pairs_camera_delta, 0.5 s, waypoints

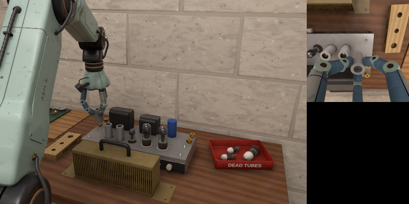R -195 32 939, -1 93 37, -63 -29 72, 19, tips 0 -17 145, 14 10 146, -17 9 146. Base. Camera 1408, 0 -93 -37

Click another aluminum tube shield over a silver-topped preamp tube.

position x=+103 y=+4 z=-37 rotation rx=-0.1 ry=+0.0 rz=+0.0 grip=+1 thumb thumb_x=+0 thumb_y=+27 thumb_z=-18 index index_x=-33 index_y=-22 index_z=-28 middle middle_x=+37 middle_y=-19 middle_z=-30 | base forward=+0 left=+0 turn_left=+0.0
